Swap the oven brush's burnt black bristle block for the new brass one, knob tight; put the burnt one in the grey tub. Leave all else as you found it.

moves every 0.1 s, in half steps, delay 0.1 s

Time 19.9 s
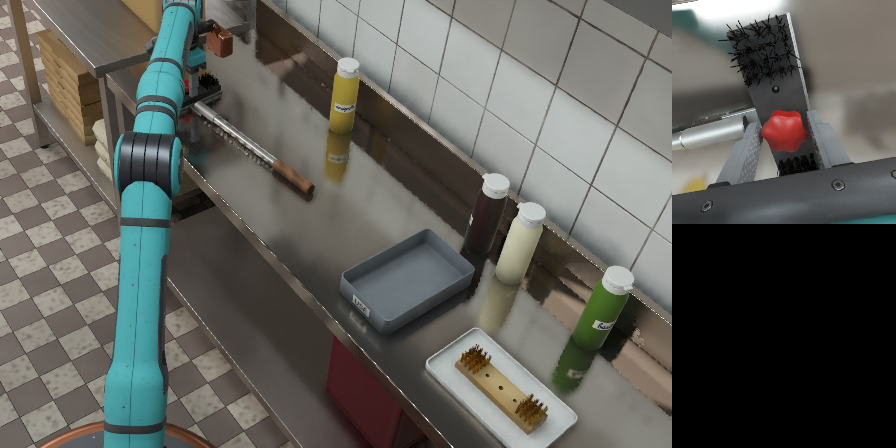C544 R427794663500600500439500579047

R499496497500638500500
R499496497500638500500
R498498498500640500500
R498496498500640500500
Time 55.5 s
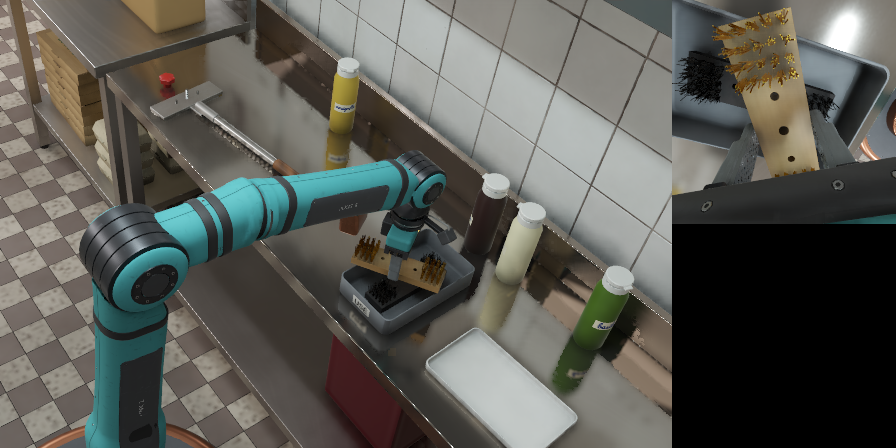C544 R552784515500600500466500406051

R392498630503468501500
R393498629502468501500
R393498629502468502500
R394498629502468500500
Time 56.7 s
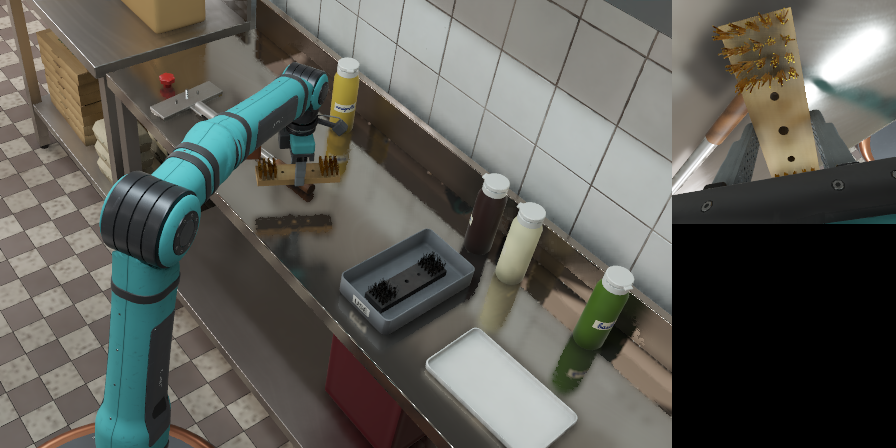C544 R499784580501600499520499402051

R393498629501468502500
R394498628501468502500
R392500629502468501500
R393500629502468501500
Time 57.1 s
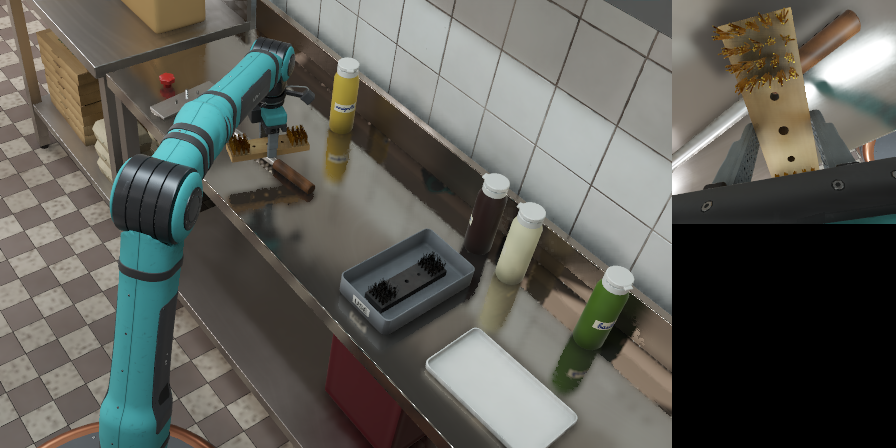C544 R481784602500600499538499408051

R394500629502468501500
R394498630502468501500
R395498629502468501500
R395498625500468500500
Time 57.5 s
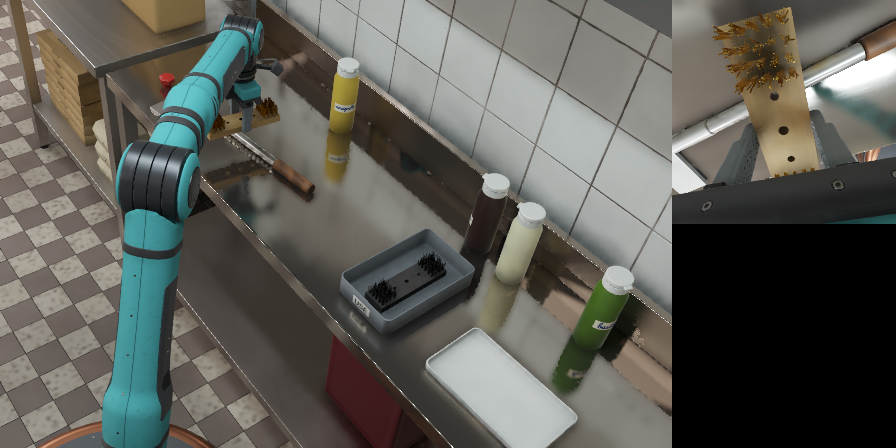C544 R463784623500600500555500416051

R401500618500470500500
R416498597500476500500
R437498573502482501500
R465496541
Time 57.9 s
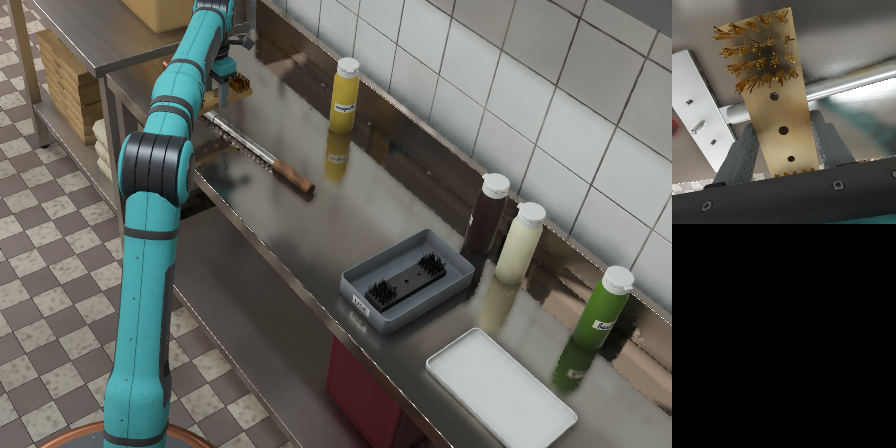C544 R447785644500600499568499427051

R483496517501494501500
hold
hold
hold
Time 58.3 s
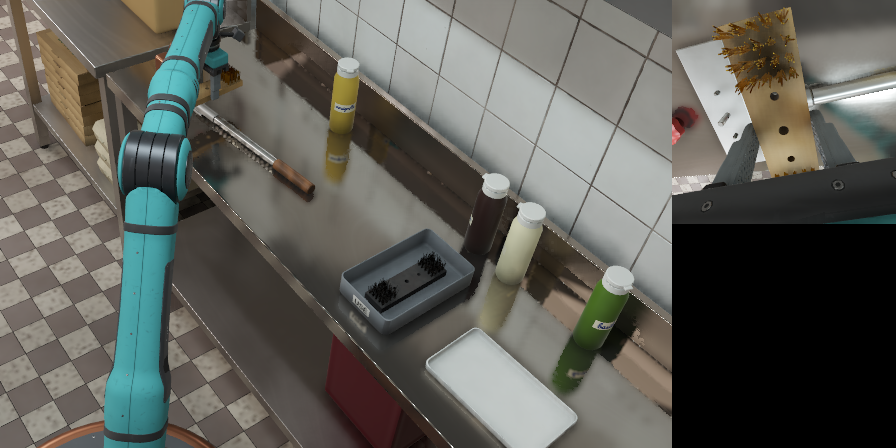C544 R442785649499600500572500430051

hold
hold
R499494496
R500494494
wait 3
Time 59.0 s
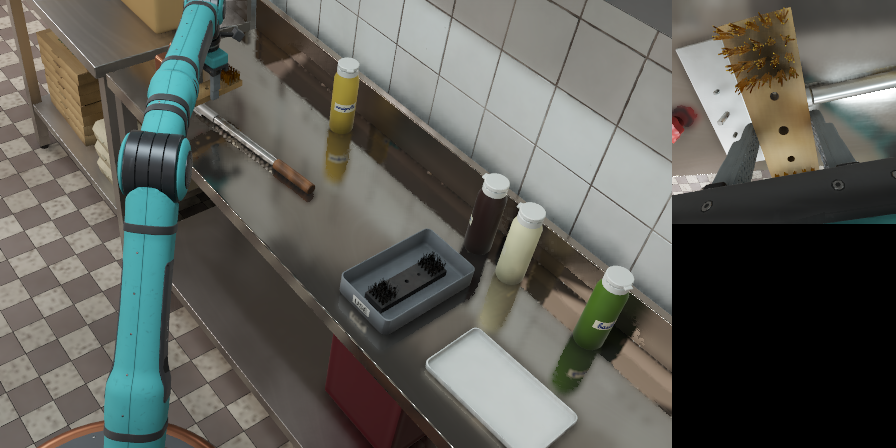C544 R442785649499600500572500430051

hold
R481498512
R463500531
R438502557501500499500
R428504570
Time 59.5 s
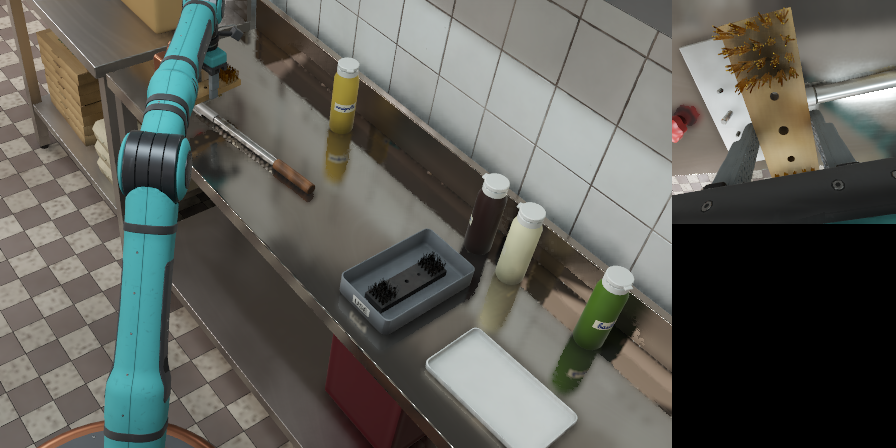C544 R440785651499600499572500430051

R433510563
R446516547
R467524526
R481526513
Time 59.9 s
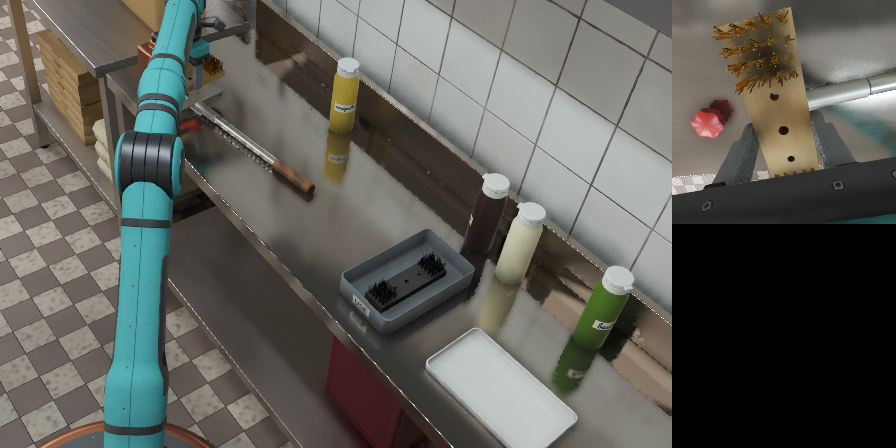C544 R429787661500600500572500430051

R493520504
hold
hold
hold
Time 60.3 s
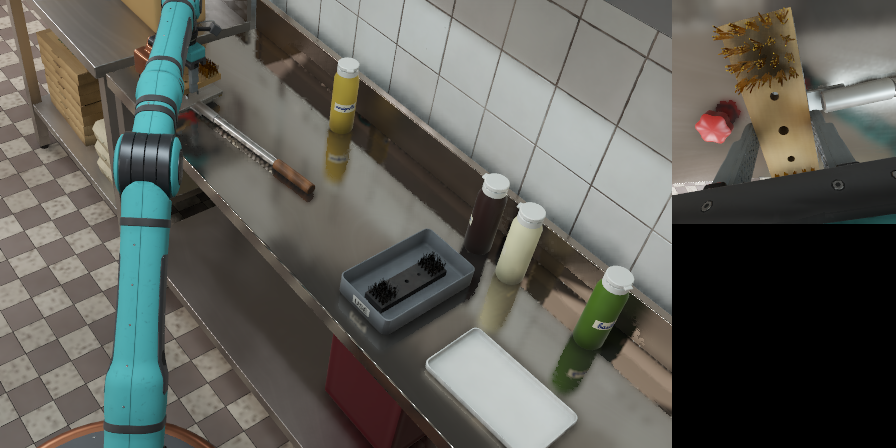C544 R427791663500600500572500430051

R499498496
R499502496
R500506497
R500508497
R500510497
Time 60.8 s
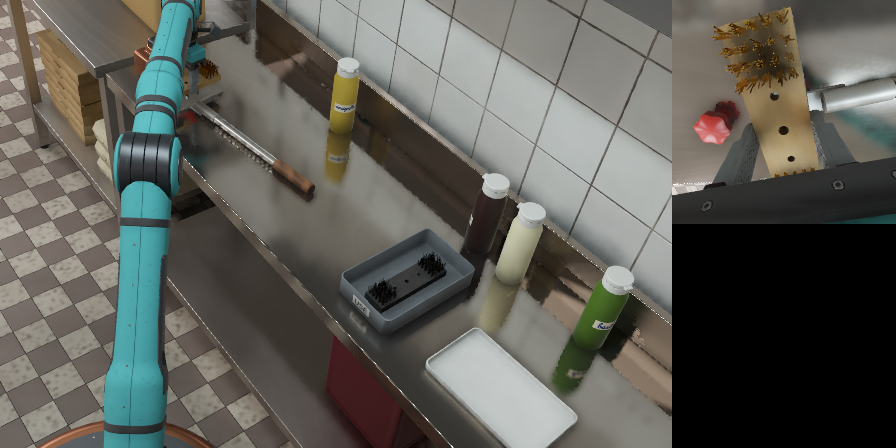C544 R427792663500600500572500430051

R499510496
R497510497
R499510499
R499510499
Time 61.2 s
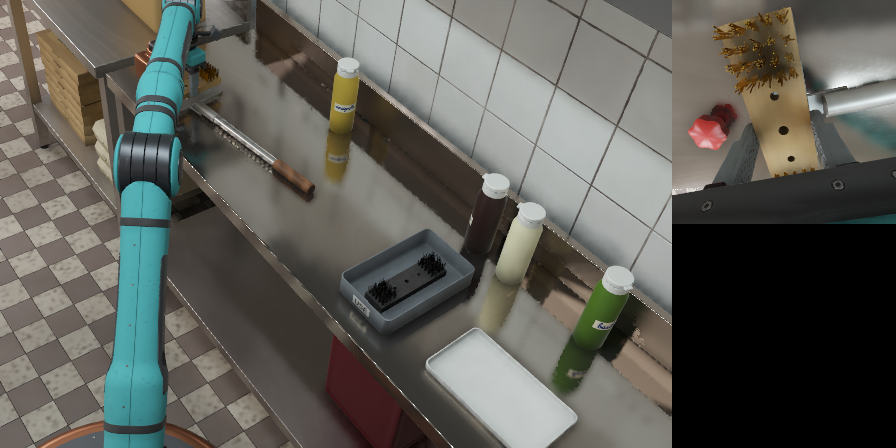C544 R427794663500600500572500430051

R500510497
R500510497
R500510497
R499512499
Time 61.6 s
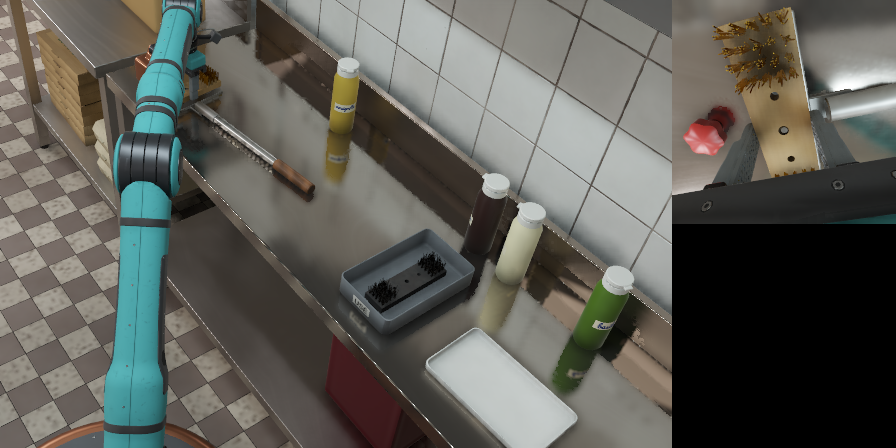C544 R427797663500600500572500430051

R499510499
R499510499
R499510499
R499510496
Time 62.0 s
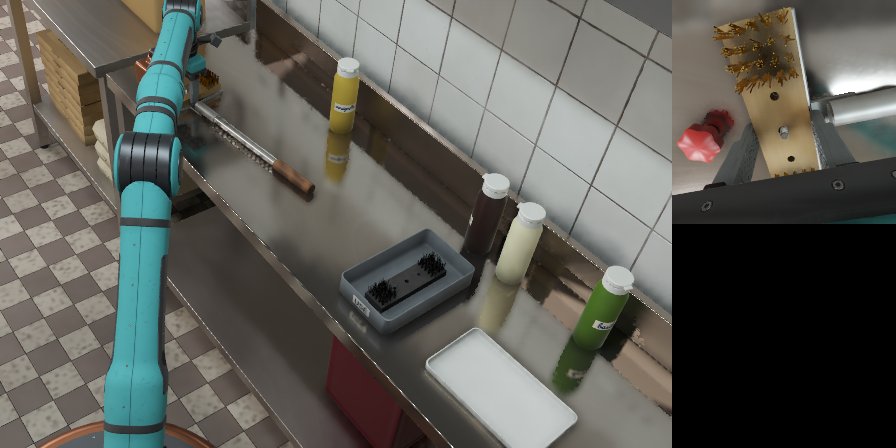C544 R427799663500600500572500430051

R499512496
R497516497
R499496499
hold
hold
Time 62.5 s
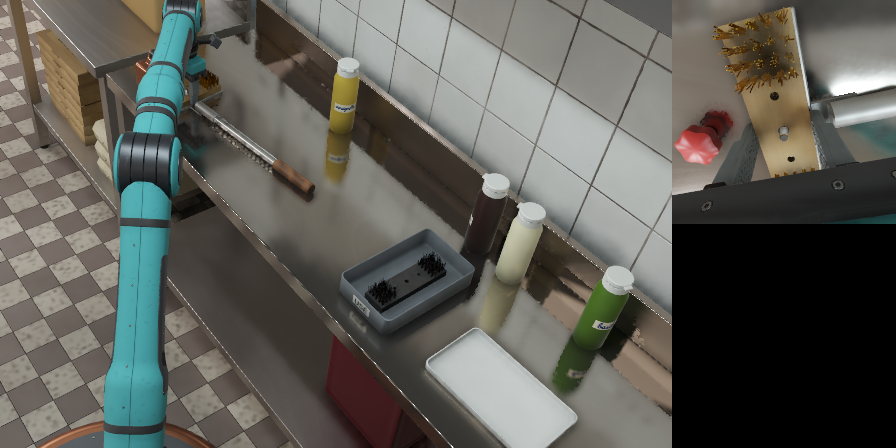C544 R427800663500600500572500430051

hold
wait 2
R500496497500500500511
R499498496
hold
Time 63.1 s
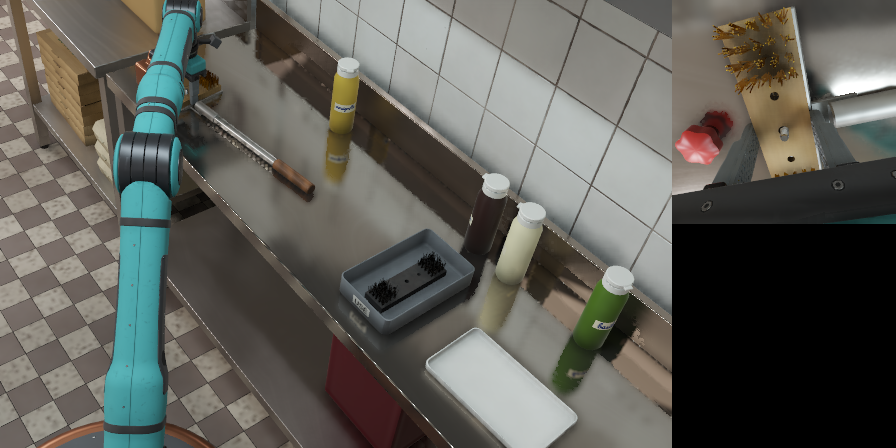C544 R427800663500600500572500430053

hold
R499496499
R499488499
R499474499
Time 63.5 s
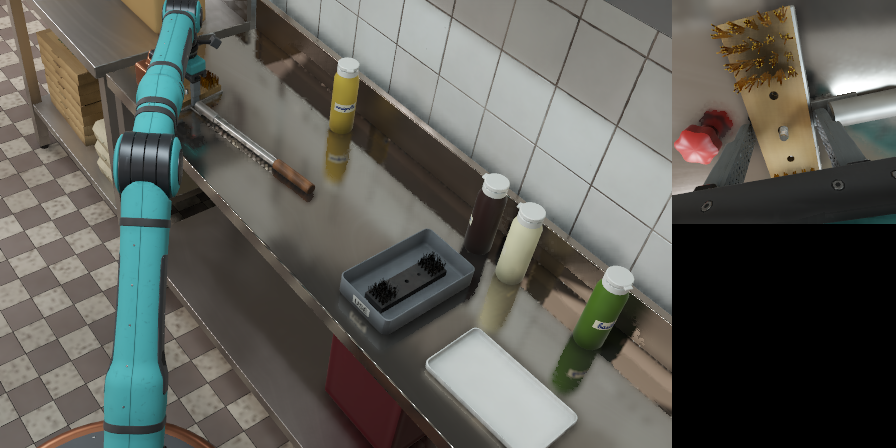C544 R427800663500600500572500430062

R500454497
R500434497
R491430506500494500500
R479438518500486500500
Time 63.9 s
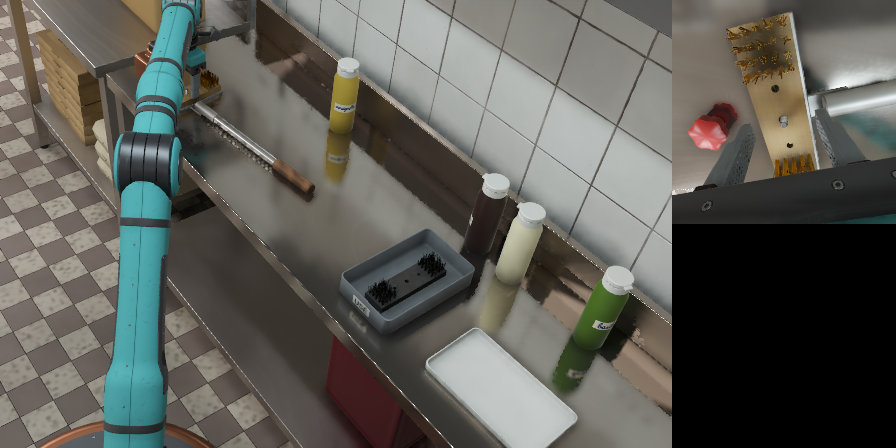C544 R427793663500600500572500430062

R455460540500470500500
R434482564500454500500
R426498573500446500500
R433506567500452500500
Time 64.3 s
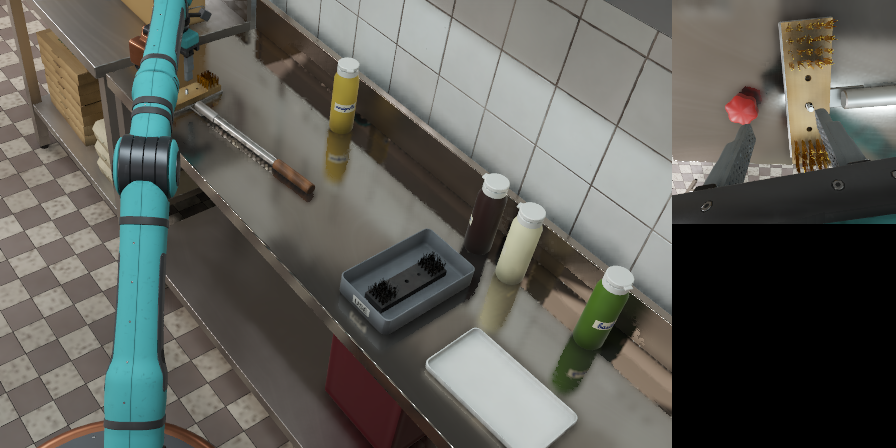C544 R420786671500600500583500444062

R452504544500466500500
R474500520
R489498505500492500500
hold
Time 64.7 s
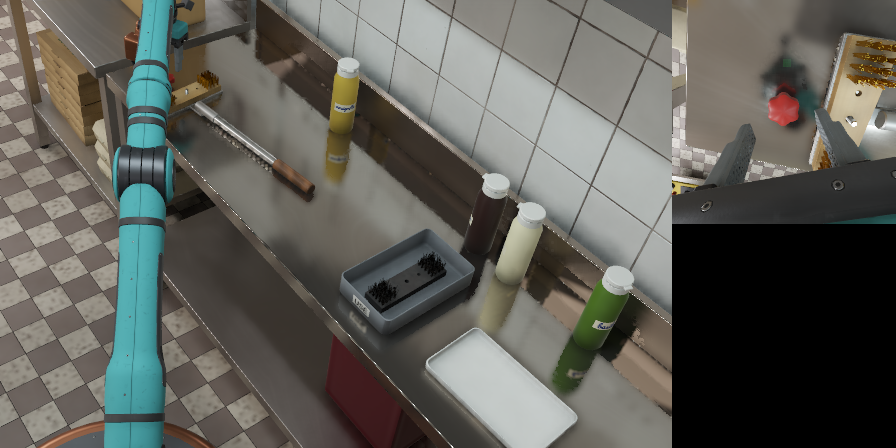C544 R412787678500600500592500461062

hold
hold
hold
hold
R498518496502500499490
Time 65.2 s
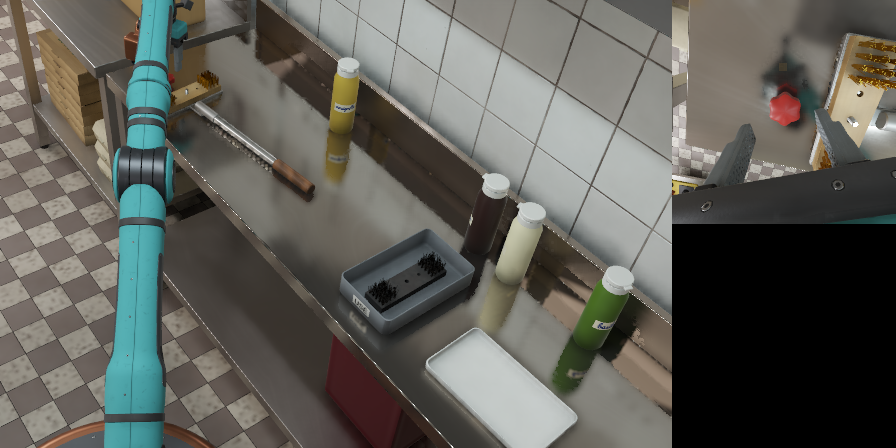C544 R412787678500600500592500462062

R500540496
R500560494
R500564496
R498552496
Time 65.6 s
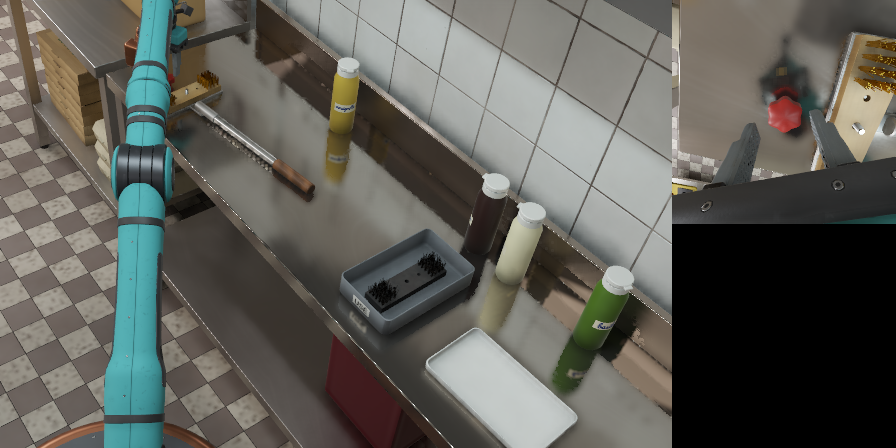C544 R412793678500600500592500462052

R498536496
R498518496
hold
hold
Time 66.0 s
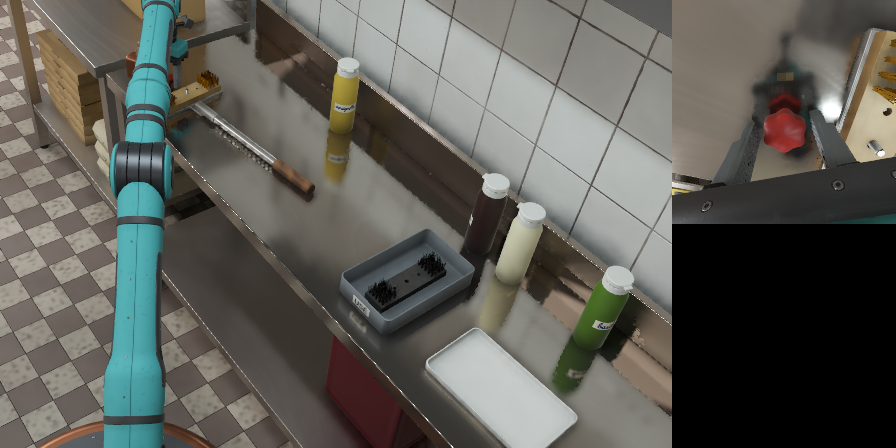C544 R412801678500600500592500462052

hold
R499496498500500500460
R499496498500500500460
R499496498500500500460
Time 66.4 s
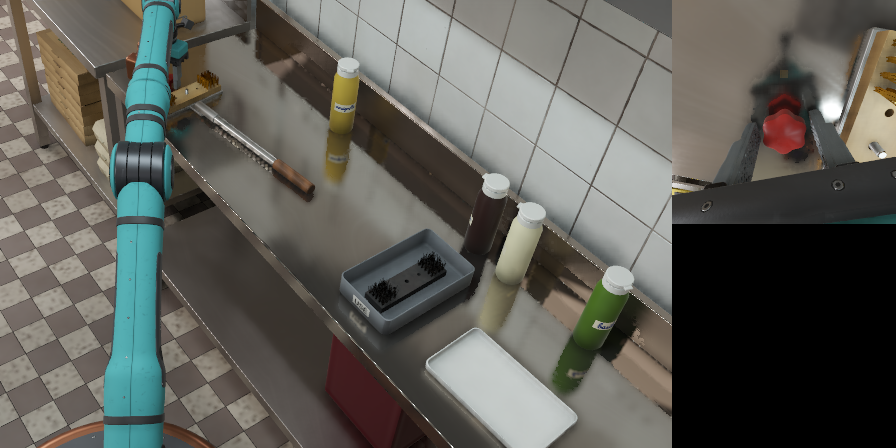C544 R412801678500600500592500462040

R498496496500500500490
R498496496500500500490
R498496496500500500490
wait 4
R499482498
R499466498
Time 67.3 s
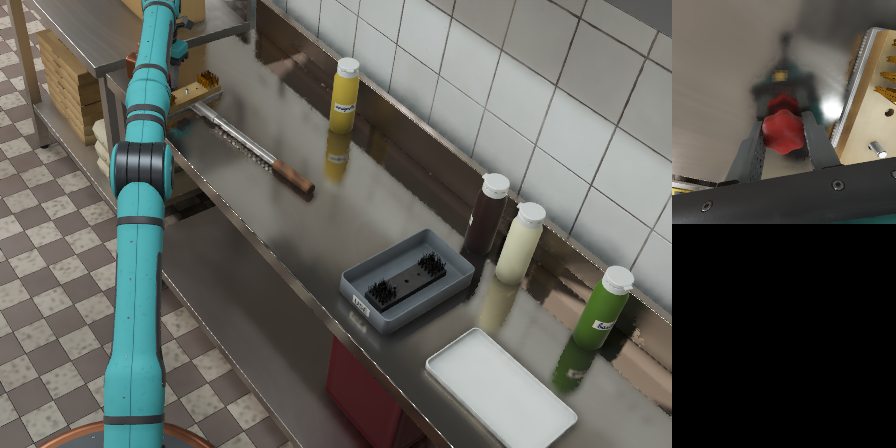C544 R412801678500600500592500462037

R499442498
R502428495
R513428484500496500500
R526440470500492500500
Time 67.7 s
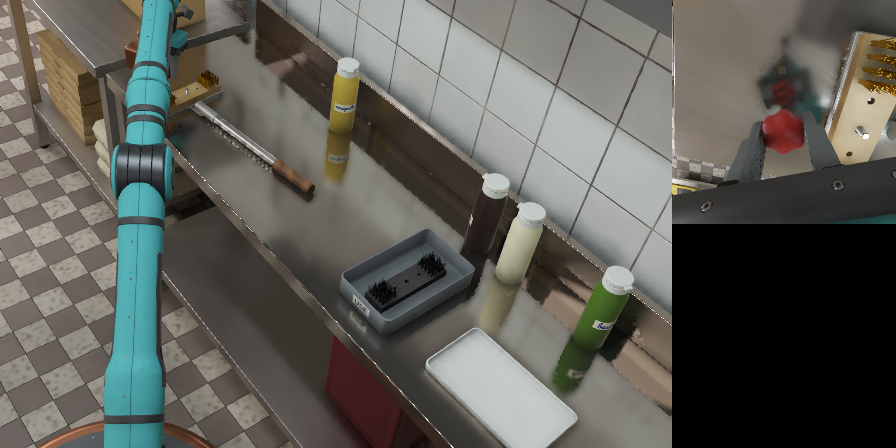C544 R412792678500600500592500462037

R551460446500486500500
R572480426502482499500
R574498423502482499500
R560508435500484500500
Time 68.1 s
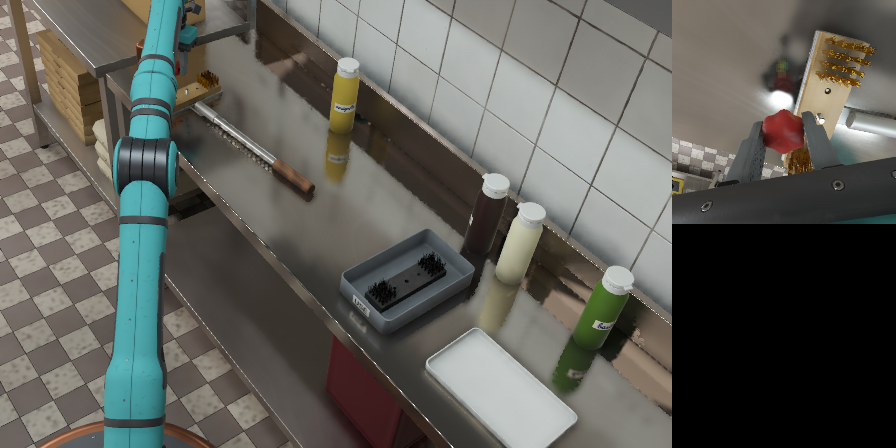C544 R421786670500600500595500469037

R534510460
hold
R504500493499498498500
hold
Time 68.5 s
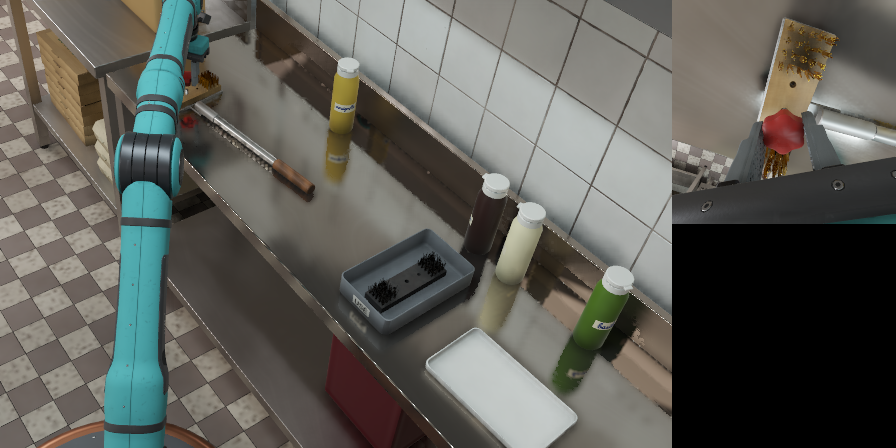C544 R427788664500600500597500475037

hold
hold
R500498498
R500504498
R500508498
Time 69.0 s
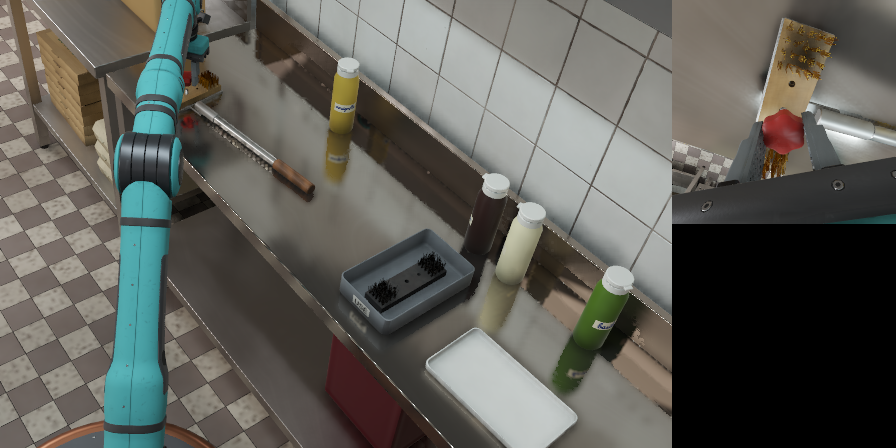C544 R427788663500600500597500475037

R500510498
R500510498
R500510498
R500512498
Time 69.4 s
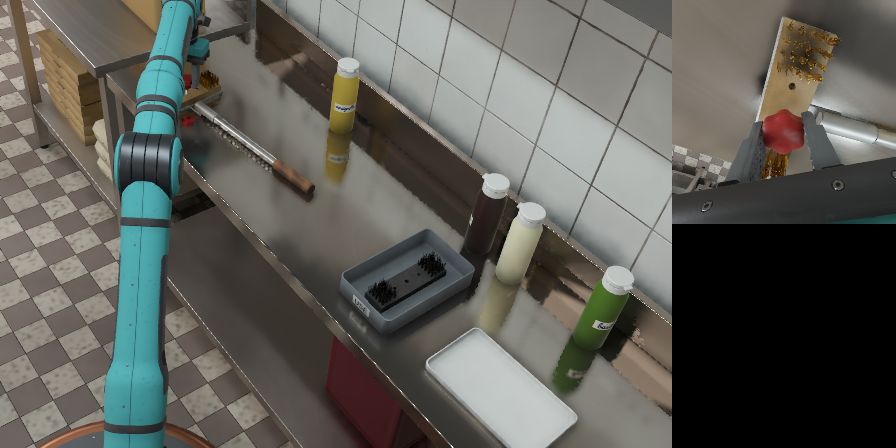C544 R428790663500600500597500475037

R500512498
R499512496
R499512496
R500516498
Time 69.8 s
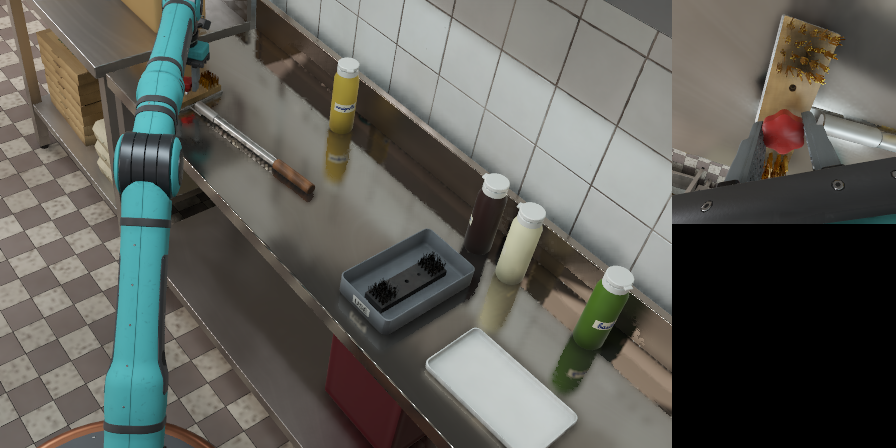C544 R428793663500600500597500475037

R500512498
R500510498
hold
R500498498
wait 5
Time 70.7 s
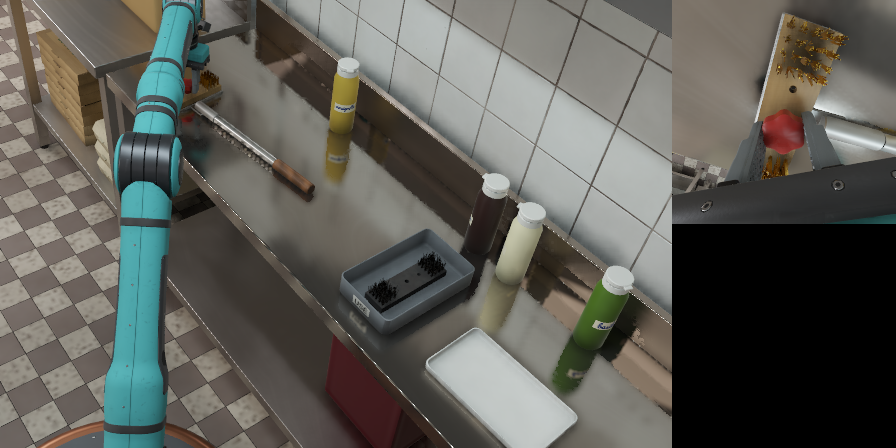C544 R428794663500600500597500475037

R500498498500508500500
R500498498500546500500
R499498498500590500500
R499498498500624500500
R499498498500636500500
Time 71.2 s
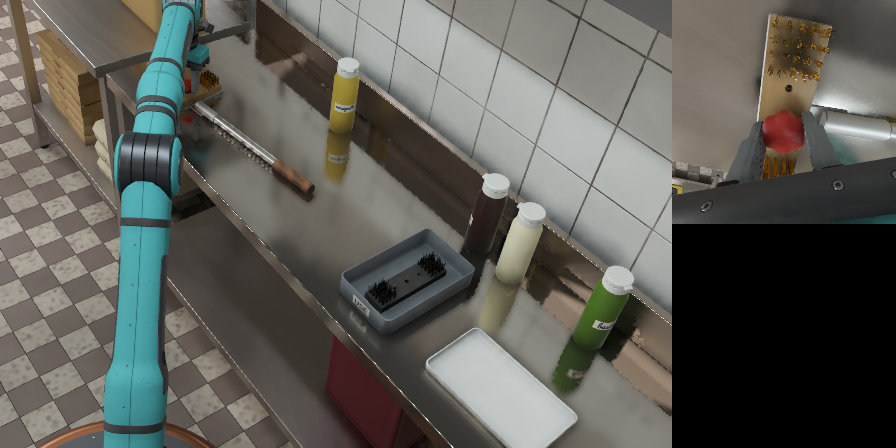C544 R428794663500600500590500456037

R499498498500640500500
R500498497501640498500
R499498497500640500500
R501500496502640501500
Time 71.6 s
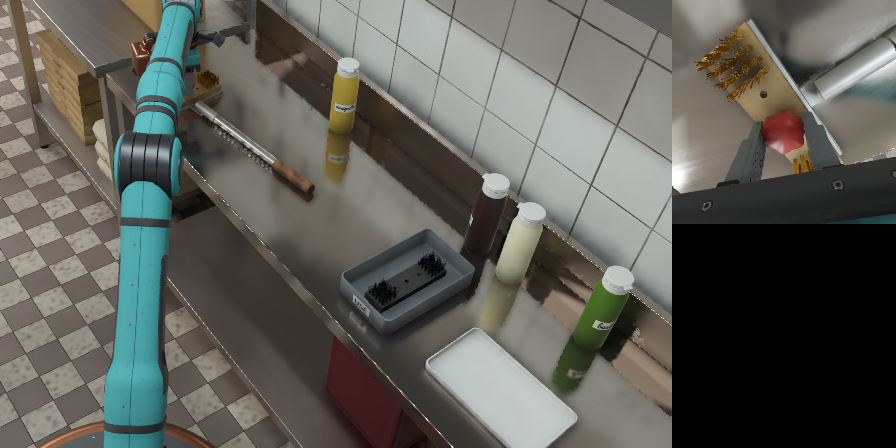C544 R427794664500600500531500405037

R500500496500640500500
R500500496500640500500
R499500498500640500500
R498500497502640499500
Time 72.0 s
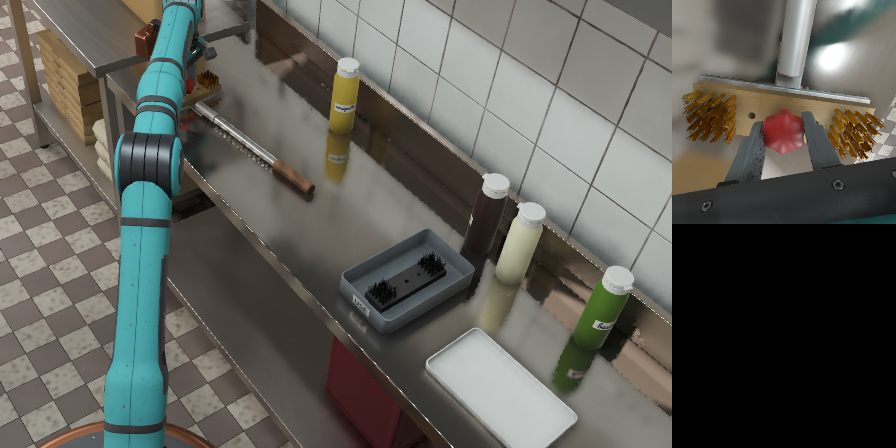C544 R428794664500600500452499412037

R499500496502640499500
R498500496500640500500
R499500497500640500500
R499500498500640500500
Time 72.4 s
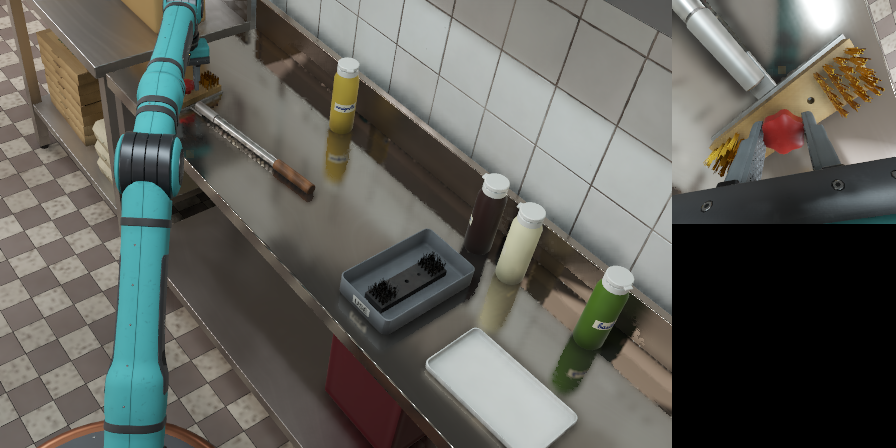C544 R428794664500600500403500475037

R498500496500638498500
R497500496500638500500
R499500496500640500500
R498500497500640500500
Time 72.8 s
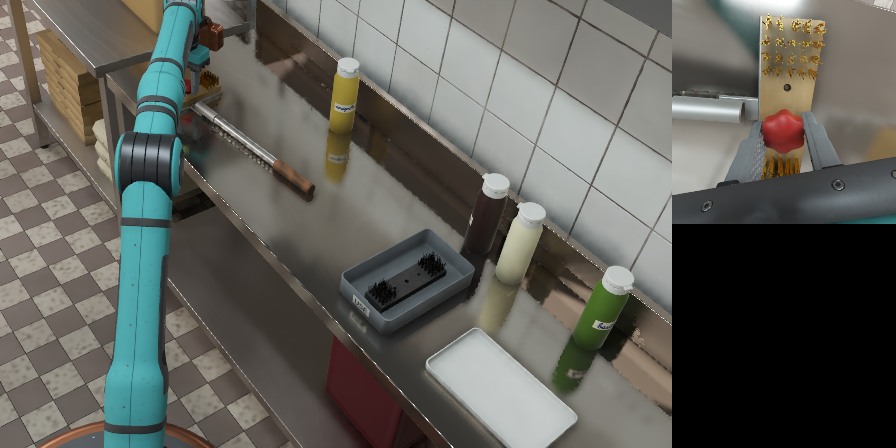C544 R428794663500600500415500553037

R497500497500640500500
R497500498500640500500
R496500498500640500500
R496500499500640500500
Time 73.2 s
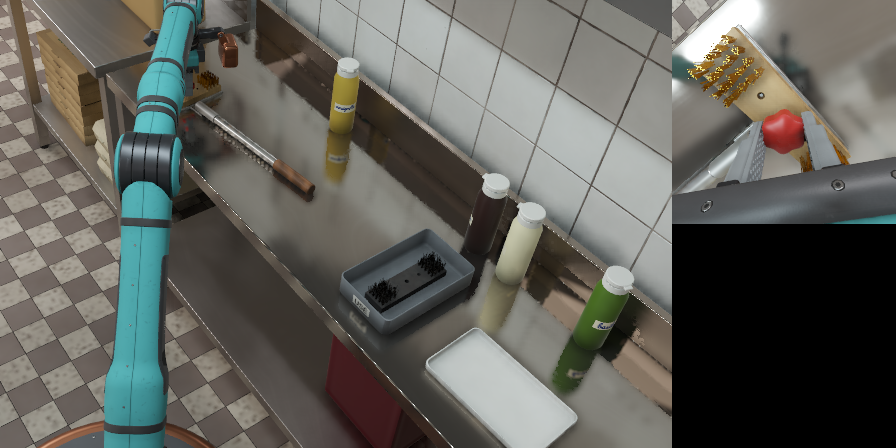C544 R428794663500600500481500598037

R496500500500640500500
R498500498500640500500
R497500499500612500500
R497500500500566500511
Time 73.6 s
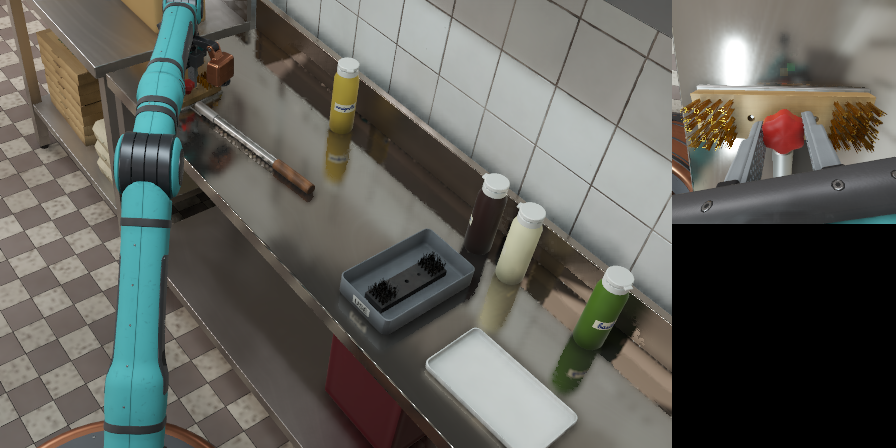C544 R428794663500600500558500581037

R499500499500498500500
R498498499500434500500
R500494497500388500500
R499494496500366500500
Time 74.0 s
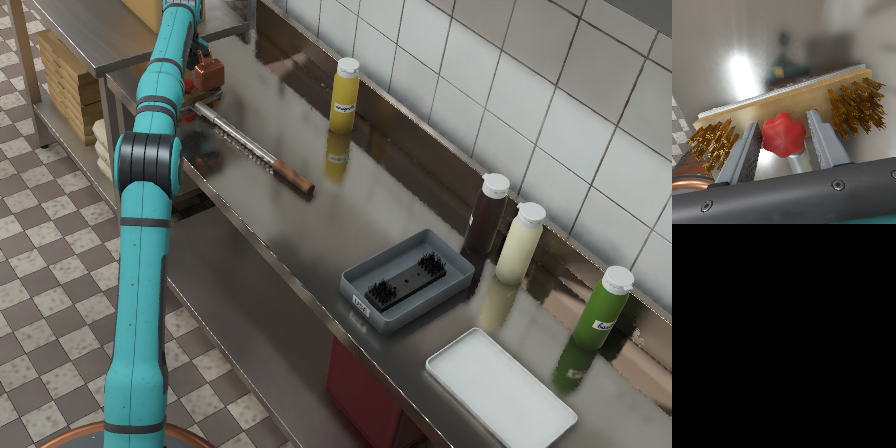C544 R428795664500600500571500571048

R498496497500360500500
R498496496500360500500
R500496498500360500500
R500496498500360500500
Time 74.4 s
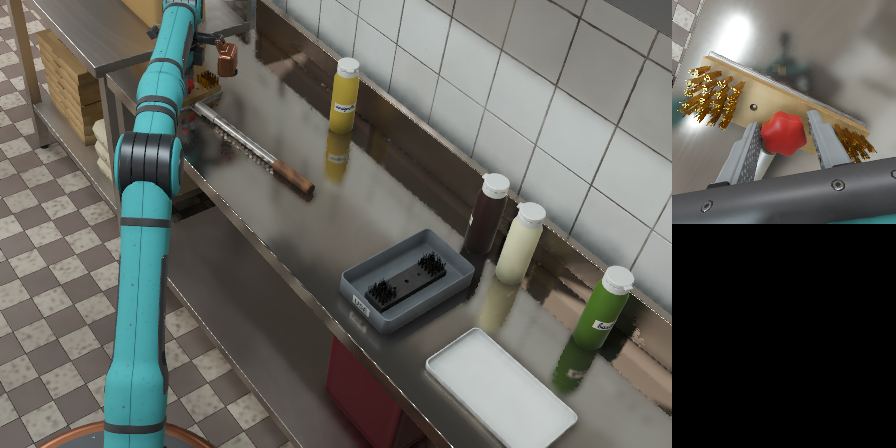C544 R427794663500600500500500600048

R498496498500360500500
R499496497502360501500
R498496496502360501500
R500496497501360501500
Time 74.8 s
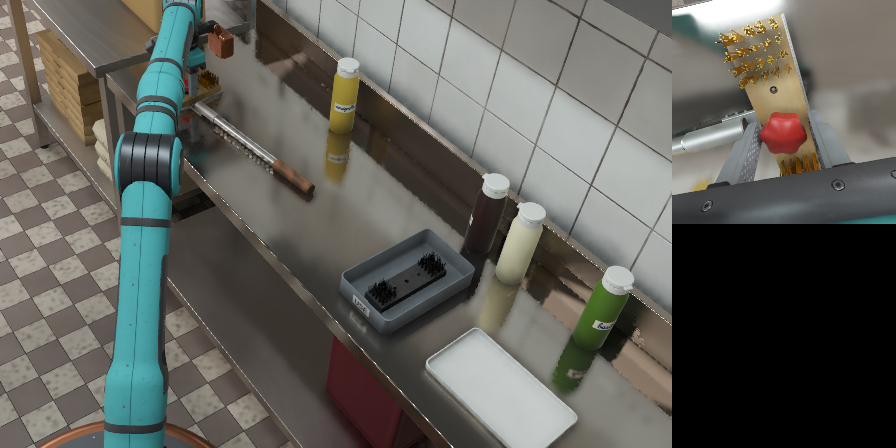C544 R427794664500600499427501568048

R499496498500360500500
R499496498500360500500
R500498498500360500500
R500496496500360500500
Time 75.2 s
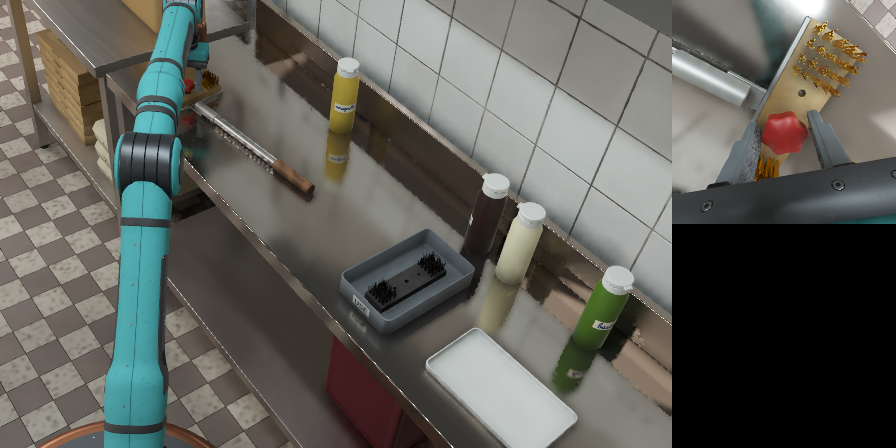C544 R428794664500600499400500493048

R499496498500360500500
R499496497500360500500
R498496499500360500500
R500496497500362500500
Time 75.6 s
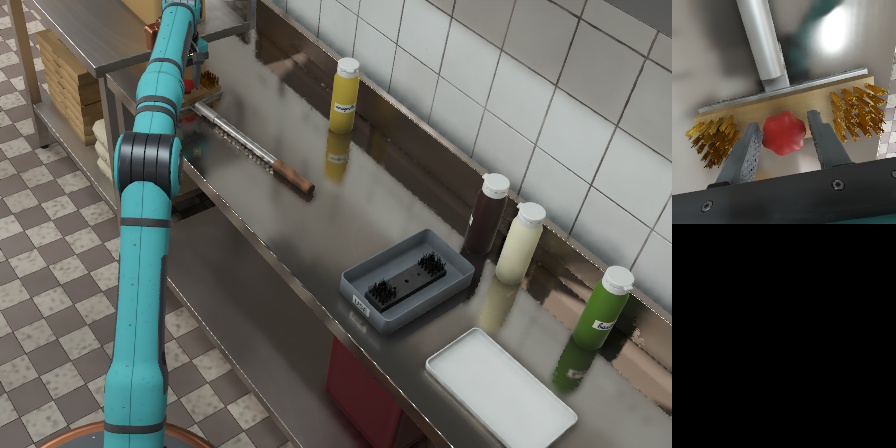C544 R427794663501600500445500417048

R499496498500362500500
R499498498498362501500
R500498498498360500500
R498498498498360500500
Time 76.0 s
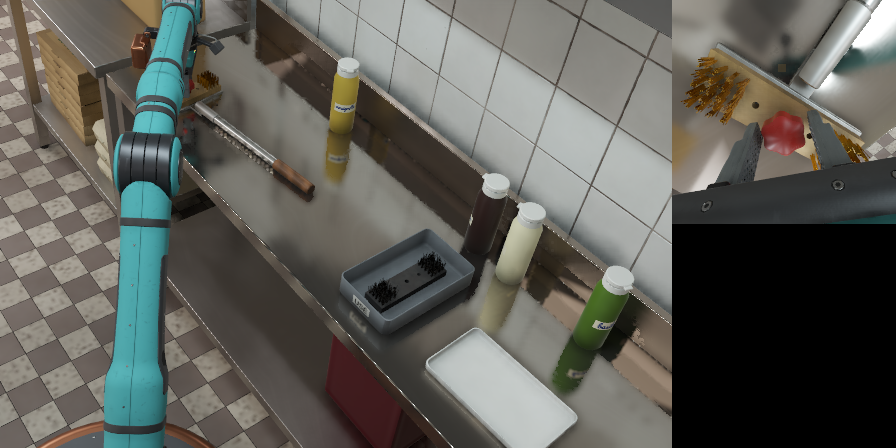C544 R428794663500600500512500401048

R499496497500360500500
R498496496500360500500
R499496499500374500500
R499496498500414500500
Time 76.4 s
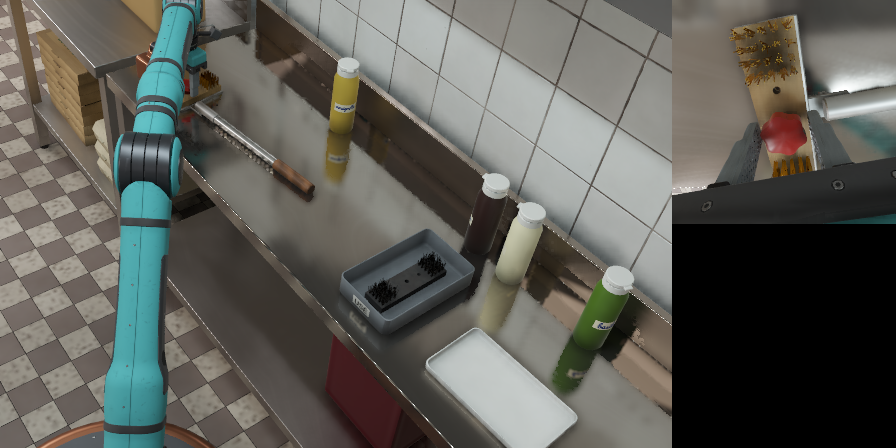C544 R428794663500600500581500441048

R499496498500458500460
R499496498500488500460
R499496496500498500490
R499496496500500500490
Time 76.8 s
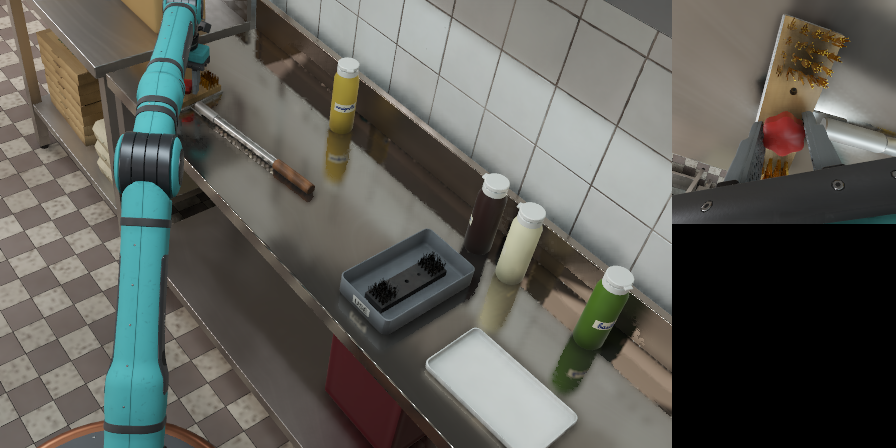C544 R428794664500600500597500476037

R499496496500502500490
hold
hold
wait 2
R499496498500544500500
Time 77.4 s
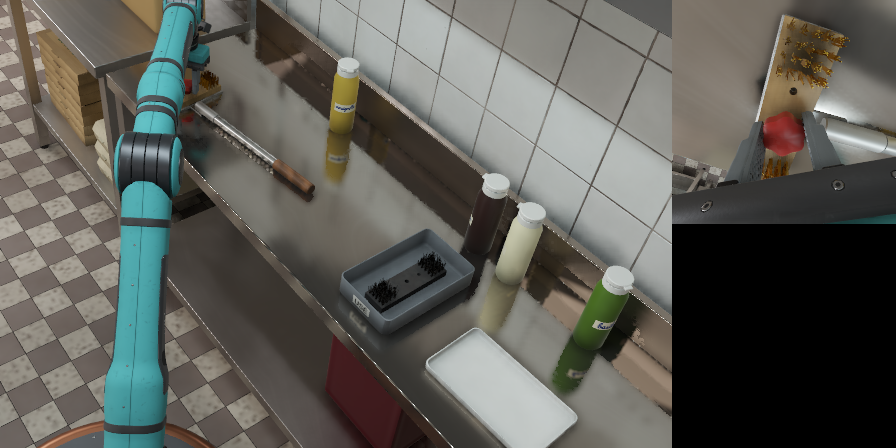C544 R428794663500600500597500475037

R499496498500590500500
R499498498500628500500
R499498498500638500500
R499498498500640500500
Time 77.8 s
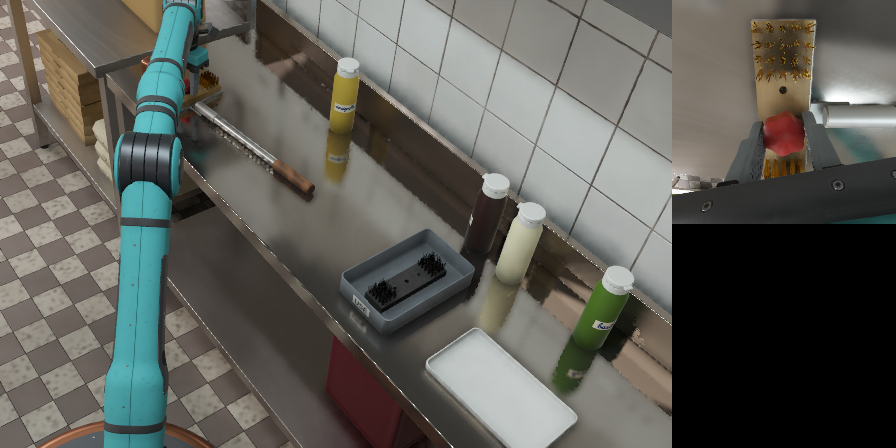C544 R428794663500600500580500440037

R498498499500640500500
R499498497500640500500
R499498497500640500500
R498498498500640500500
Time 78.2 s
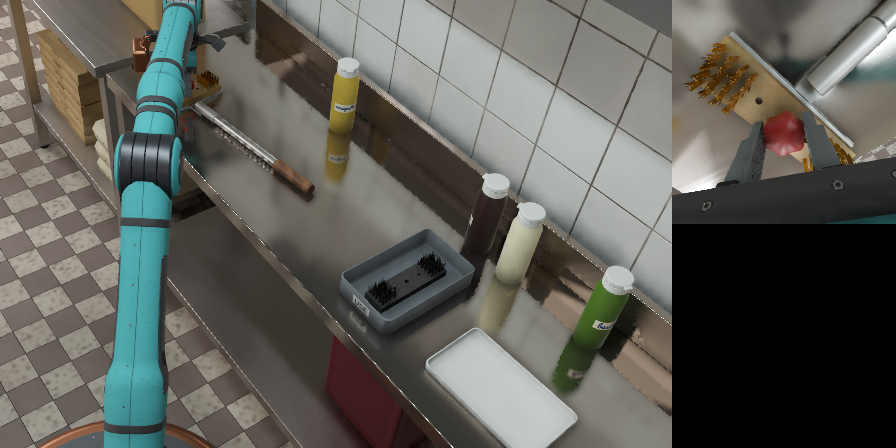C544 R428794663500600500511500401037

R498498498500640500500
R499498498500640500500
R499498498500640500500
R499498498500640500500
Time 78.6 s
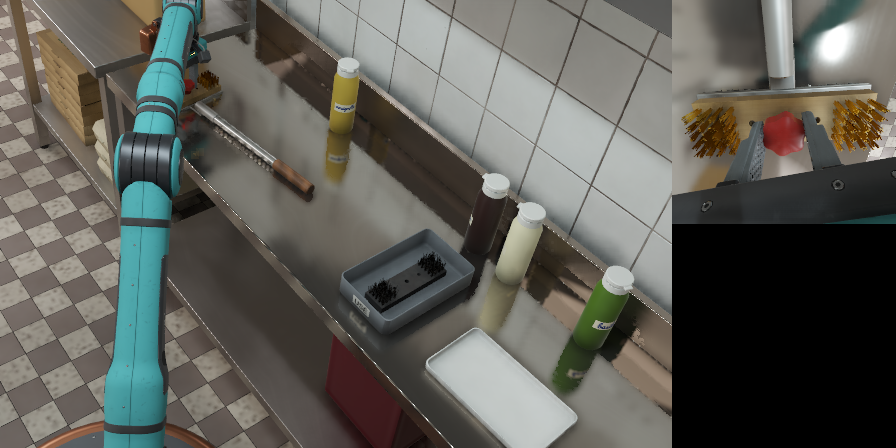C544 R428794663500600500435500424037

R500498497500640500500
R499498497500640500500
R499498498500640500500
R498498498500638500500
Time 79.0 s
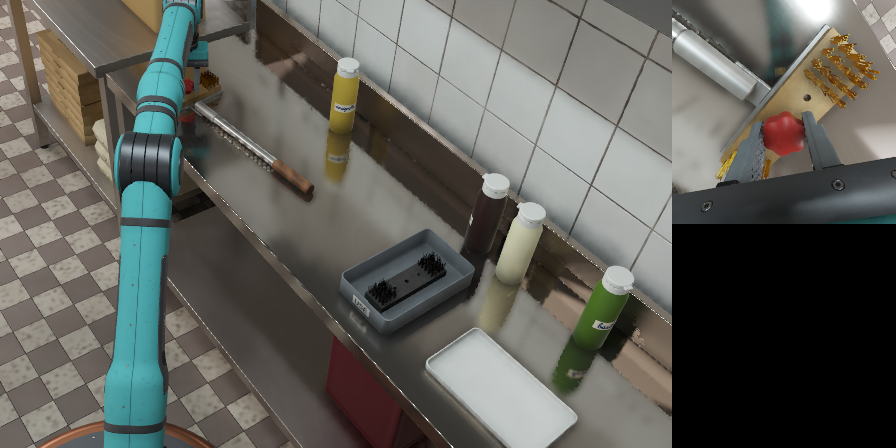C544 R428794664500600500400500495037

R499498496500638500500
R499498496500640500500
R499498498500640500500
R500498497500640500500
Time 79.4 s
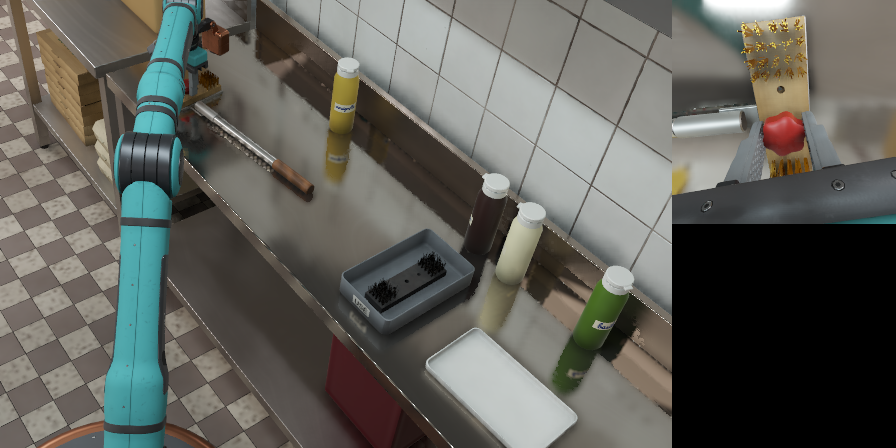C544 R427795663500600500428500569037

R499498497500640500500
R499498497500640500500
R498498498500640500500
R500498498500640500500
